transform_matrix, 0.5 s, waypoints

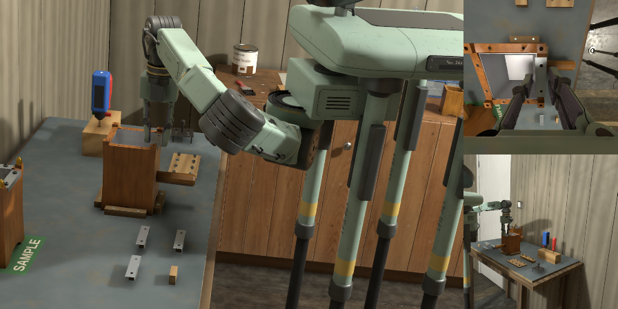R 524 -89 196, 0 0 -100, -97 26 0, 30. Base. Camera 743 1423 816, -24 -89 -39, -97 21 10
matrix: -0.257 -0.966 -0.001 0.524 -0.966 0.257 -0.001 -0.089 0.002 0.001 -1.000 0.196; gripper: 0.030
base: 0.000 0.000 0.000

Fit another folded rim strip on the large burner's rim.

matrix: -0.257 -0.966 0.000 0.533 -0.966 0.257 -0.001 -0.053 0.001 0.000 -1.000 0.227; gripper: 0.034
